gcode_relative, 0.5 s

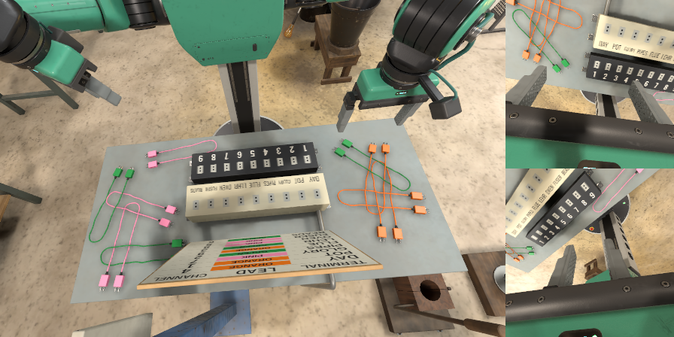R 474 -234 505, -22 15 -96, -55 -84 -1, 38. L 545 277 416, 0 0 -100, 0 -100 0, 110. Camera 818 36 818, -44 -2 -90, 9 99 -7

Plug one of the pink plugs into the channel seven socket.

T1 G91 G1 X23.6 Y-65.0 Z-97.8 A6.5 B9.6 C-24.0 S37.9
T2 G91 G1 X0.0 Y-0.8 Z0.2
